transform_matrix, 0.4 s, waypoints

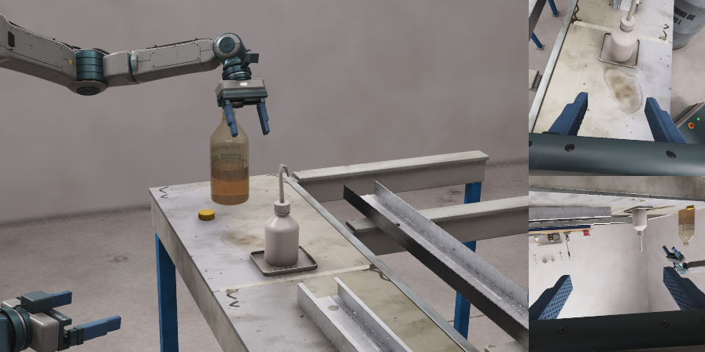R 709 -143 1110, 26 95 -17, -96 26 0, 110. L 594 637 1172, 47 -45 -76, -64 -77 6, 68. Camera 1484 -1106 1771, -41 84 -34, 90 44 0
right matrix: -0.045 -0.965 0.259 0.709 -0.164 0.263 0.951 -0.143 -0.985 0.001 -0.170 1.110; gripper: 0.110
left matrix: 0.614 -0.635 0.468 0.594 -0.457 -0.770 -0.446 0.637 0.643 0.060 -0.763 1.172; gripper: 0.068

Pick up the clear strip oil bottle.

right matrix: -0.046 -0.965 0.259 0.709 -0.163 0.263 0.951 -0.143 -0.986 0.001 -0.169 1.110
left matrix: 0.411 -0.840 0.354 0.479 -0.595 -0.541 -0.595 0.760 0.691 0.034 -0.722 1.217
